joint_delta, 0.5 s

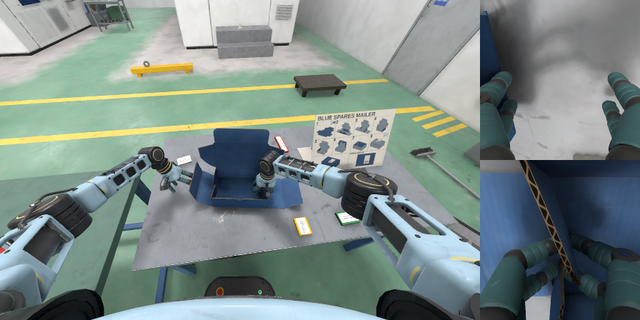R joints 61 18 -92 60 71 -67 -43, 509 -111 19, -1 1 -100, 2 100 1, 0, tips 18 3 126, 19 16 128, -19 6 125, -19 -7 125. L joints 48 41 -65 61 84 -68 -81, 522 263 49, -1 -32 -95, 3 95 -32, 104, tips 19 60 132, 19 -61 131, -19 -61 132, -19 61 131. Torso joints 810. Base. Head 0 50. Camera 125 0 707, 64 0 -76, 0 -100 0

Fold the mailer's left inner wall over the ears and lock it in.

R492484495473493513500500t500518487i500476490m500485491r500516491 L485484541498637495447460t500480491i500521489m500521490r500478489 T499 B500500500
